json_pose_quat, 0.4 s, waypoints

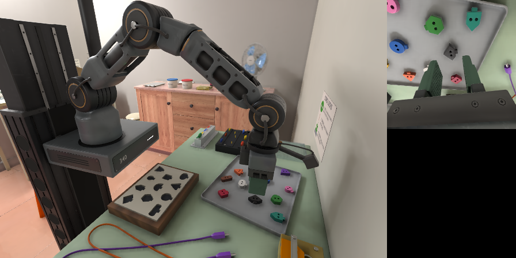R 604 -65 63, -1 0 -100, 5 -100 0, 37. Base. Camera 586 -482 377, -31 87 -39, 94 33 -2
{"arm": {"position": [0.604, -0.065, 0.063], "rotation": [0.001, -1.000, -0.024, 0.007], "gripper": 0.037}, "base": [0.000, 0.000, 0.000]}

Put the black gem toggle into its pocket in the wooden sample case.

{"arm": {"position": [0.605, -0.063, 0.020], "rotation": [0.000, -1.000, -0.018, 0.003]}}
